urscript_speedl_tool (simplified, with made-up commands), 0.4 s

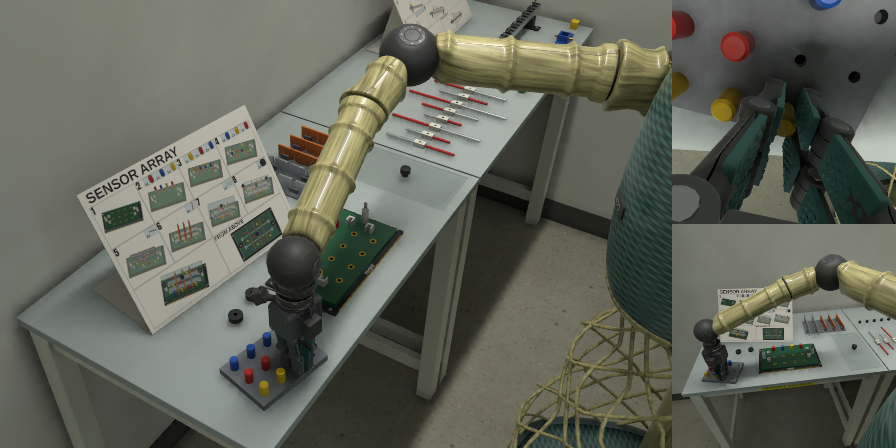R -58 1017 848, 0 100 -1, 69 1 72, 11. Camera 1058, 1 64 77, 100 -1 0

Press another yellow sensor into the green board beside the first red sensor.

speedl(in_tool([0.011, 0.018, -0.128, 0.00, 0.00, 0.11]), a=5)
rq_move(255)
